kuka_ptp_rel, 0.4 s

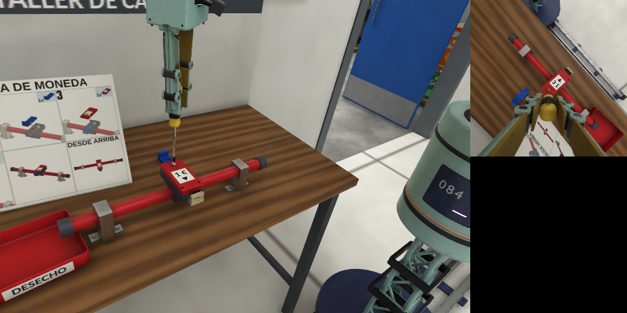R joints 36 39 101 0 39 15, 660 -461 1114, 0 0 -100, 78 62 0, 32. Torso joints 286. Base. Camera 980 128 1420, -55 -63 -55, -80 59 12

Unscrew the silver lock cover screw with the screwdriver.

PTP_REL {A1 -0.21, A2 0.04, A3 -0.11, A4 -0.17, A5 0.07, A6 35.84}
GRIP(0.0)
